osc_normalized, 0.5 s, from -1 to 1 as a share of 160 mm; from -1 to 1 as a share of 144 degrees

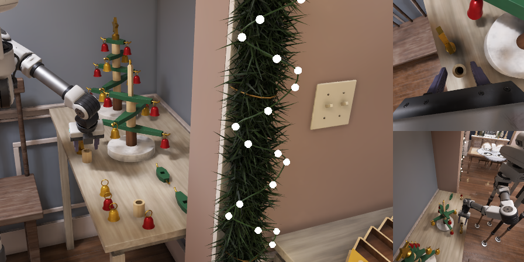R 608 125 58, 26 43 -87, 87 -50 1, 56. Base. Camera -274 -1118 800, 70 59 -41, 66 -75 4

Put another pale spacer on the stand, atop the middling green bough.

[-0.004, -0.002, -0.171, 0.000, 0.000, 0.000, -0.01, 0.000, 0.000, 0.000]
